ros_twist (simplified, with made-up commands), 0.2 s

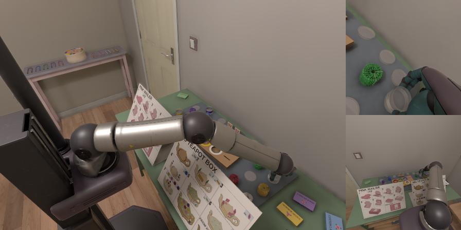R 718 -301 47, 0 0 -100, 98 20 0, 43, tips 15 18 124, 24 76 125, 6 76 125, -10 40 63, -21 39 57. Base. Camera 113 -509 816, 36 70 -62, 86 -50 -7

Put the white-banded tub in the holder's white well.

twist: {linear: {x: 0.000, y: 0.002, z: 0.049}, angular: {x: 0.00, y: 0.01, z: 0.04}}
gripper: {position: 0.027}
thumb: {thumb_x: 0.000, thumb_y: 0.000, thumb_z: 0.000}
index: {index_x: 0.000, index_y: -0.010, index_z: -0.002}
middle: {middle_x: 0.000, middle_y: -0.013, middle_z: 0.002}
ring: {ring_x: 0.000, ring_y: -0.001, ring_z: -0.012}
little: {little_x: 0.003, little_y: 0.005, little_z: -0.007}
cmd_vel: {linear: {x: 0.000, y: 0.000}, angular: {z: 0.00}}
